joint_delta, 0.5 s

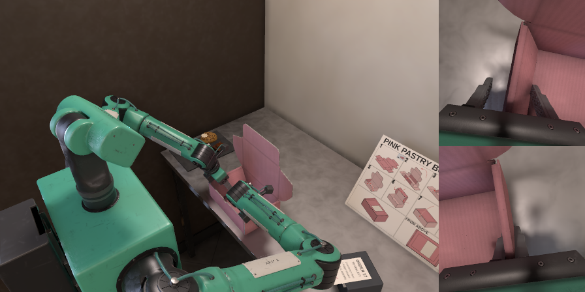R joints 70 8 -98 93 46 -82 94, 557 79 22, 39 -1 -92, -3 -100 0, 9. L joints 77 62 -104 115 47 -58 68, 561 316 39, 42 1 -91, -1 -100 -1, 68. Torso joints 659. Base. Camera -16 -638 1083, 41 68 -61, 83 -55 -7

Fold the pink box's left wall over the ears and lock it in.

R497500489503478505508491 L493500499493494508500460 B500500500
